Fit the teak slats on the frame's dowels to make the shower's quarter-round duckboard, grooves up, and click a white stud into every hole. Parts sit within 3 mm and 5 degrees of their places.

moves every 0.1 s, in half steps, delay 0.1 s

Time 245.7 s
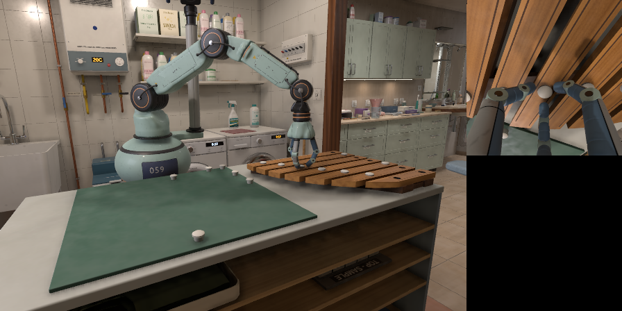C512 R558559485500600500543500410036t500475647i523513646m476513646e487452511

R515488474487500494500i499499500
R515506472487500494500m502499500
R509522483i499499500
R503530494
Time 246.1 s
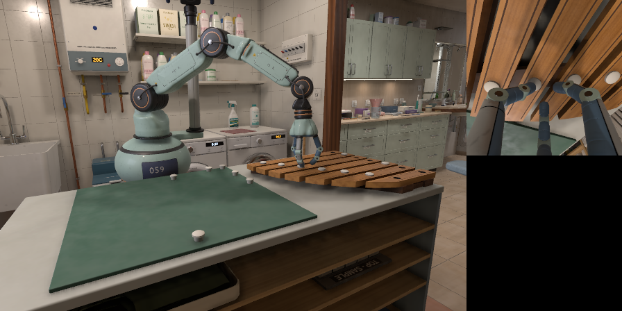C512 R560558480503600493543492410034t500476646i522512646m478513647e487452511

R500538498
R503542496
R503540494t500496503
Rt500495504
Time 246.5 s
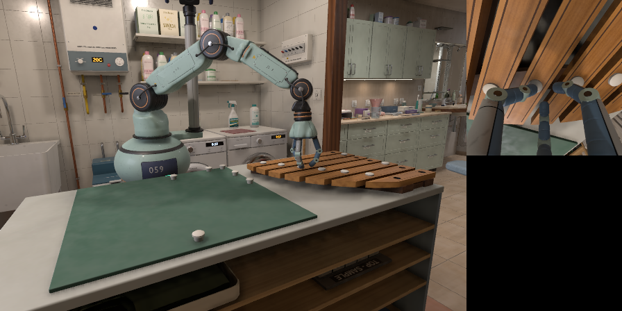C512 R560560481503600494543493410031t500479643i521512646m478512647e488454510

Rt500494505
Rt500493506
R506524491t500489506i503502500m498501500
R503502492t500487507
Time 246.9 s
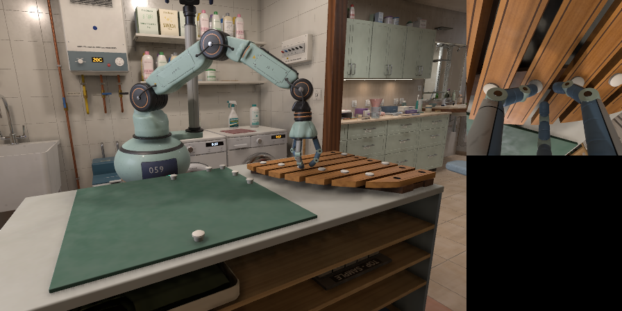C512 R560560481503600494543494410031t500479644i521512646m478512647e488454510

R491486480t500487506
R469474458t500489504
R448472436t500495501
R438484425t500504497
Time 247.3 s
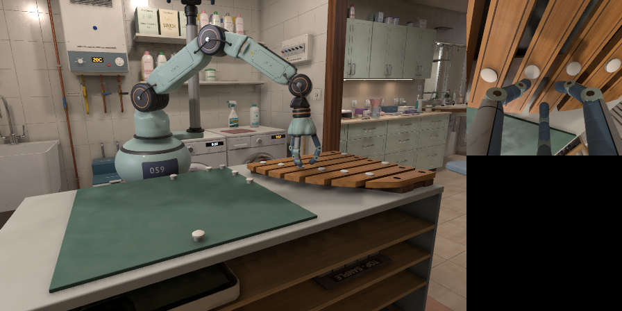C512 R556555474503600493543492410043t500466650i524514646m477513647e485450509

R435498418t500507497
R435502416502500502500t500506497
R435500416
R431500415
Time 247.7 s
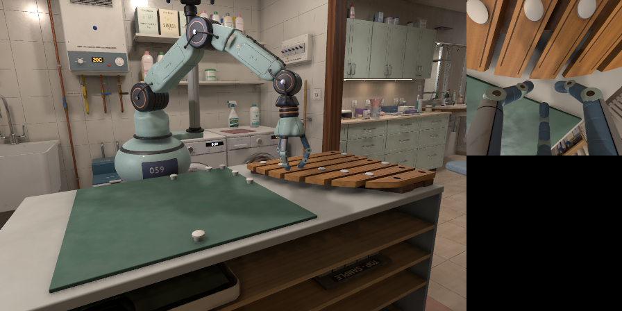C512 R540554454503600494543493410039t500472647i524514646m477514647e475446498

R431500415
R433500416
R433500416502500502500
R431500415
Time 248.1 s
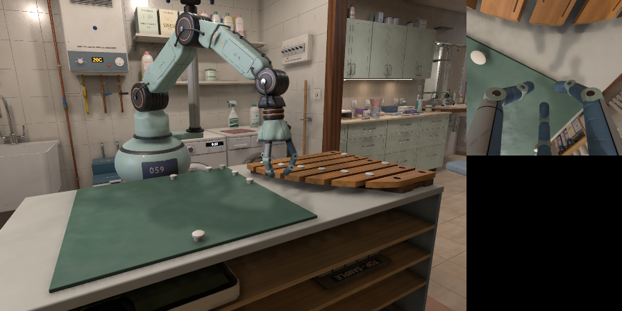C512 R525554436503600494543494410039t500473647i524514646m477514647e468446489

R433500416
R435500416
R433502418
R435500418500500500500
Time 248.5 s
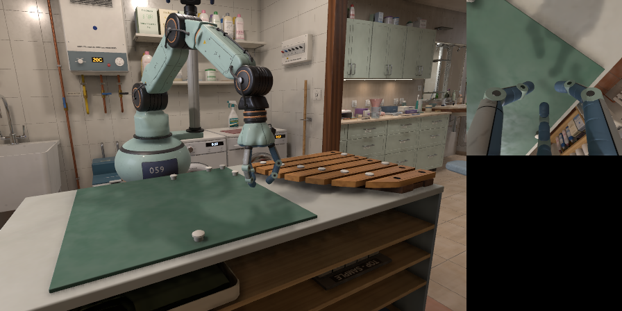C512 R512554420502600495543494410039t500473647i524514646m477514647e462448482

R435500418
R433502416502500502500
R433500416
R431502415
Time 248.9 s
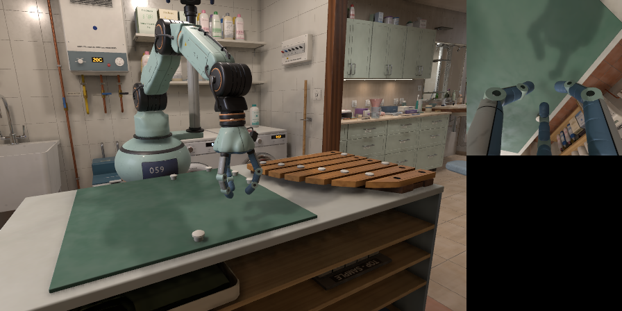C512 R498554402502600496543496410039t500473647i524514646m477514647e455454473

R435508418
R436518420
R445524432
R458526448500500502500
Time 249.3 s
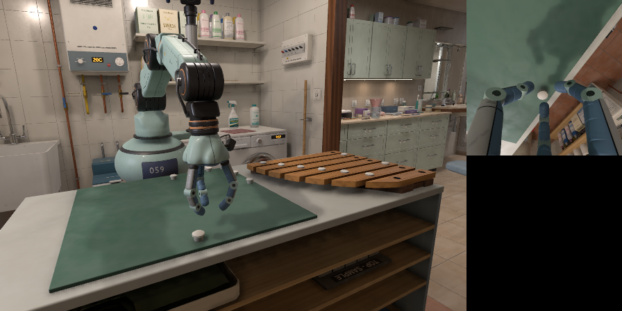C512 R482557383502600497543496410039t500473647i524514646m477514647e447470461

R475518469
R492508488500502500500
hold
R500500500500500500500
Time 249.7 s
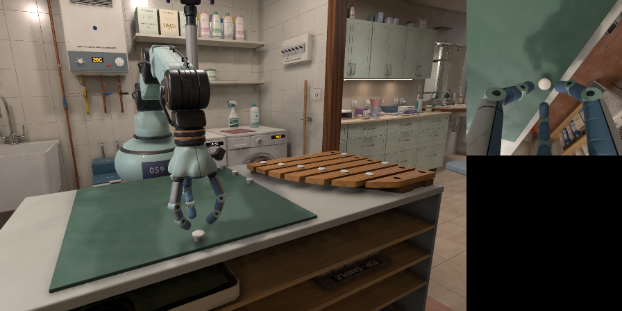C512 R479560379501600497543497410039t500473647i524514646m477514647e446476459

hold
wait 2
R504520501
R504536499
R502540498
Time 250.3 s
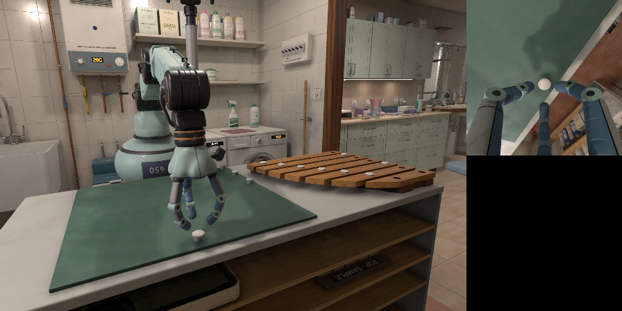C512 R479561379501600497543497410039t500473647i524514646m477514647e446477459

R500530498
R500518502
hold
hold
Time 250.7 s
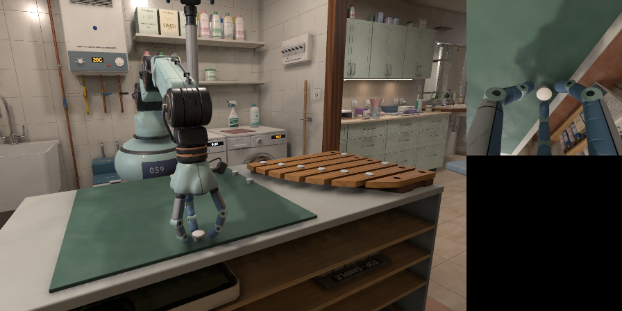C512 R479568379501600497543497410039t500473647i524514646m477514647e446481458

hold
Rt500505500i496498500m505497500
hold
Rt500505500
Rt500505500i496498500m505497500
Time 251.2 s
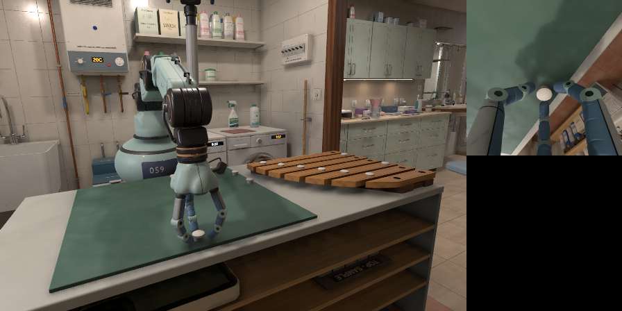C512 R479568379501600497543497410033t500476647i522513646m480512647e446481458

Rt500505500i496498500m505497500
Rt500505500i496498500m505497500
Rt500501500i496498500m501499500
Rt500503499i497498499m505497498
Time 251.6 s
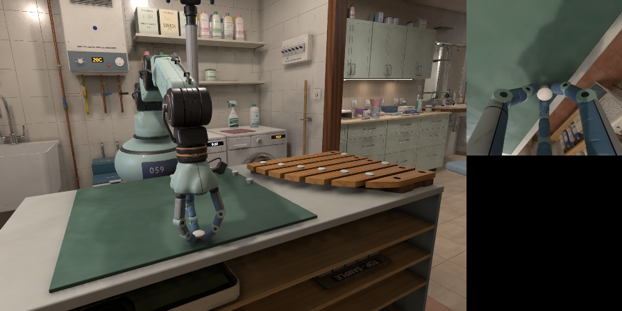C512 R479568379501600497543497410023t500481647i518511647m484509648e446481458

R500500498t500509496i490494495m512493494
Rt500512494i487492492m515491491
R500500500i487493493m514492492
hold
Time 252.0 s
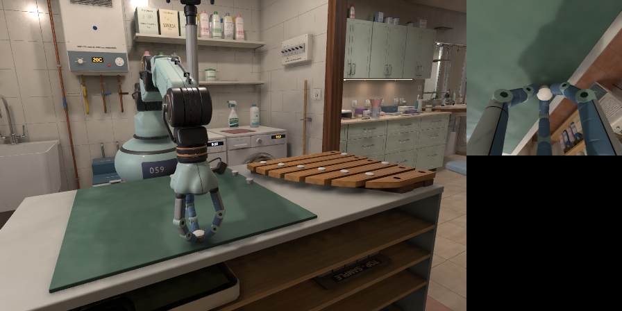C512 R479568379501600497543497410021t500482646i517510646m485508646e446482458

hold
Rt500510496
hold
hold
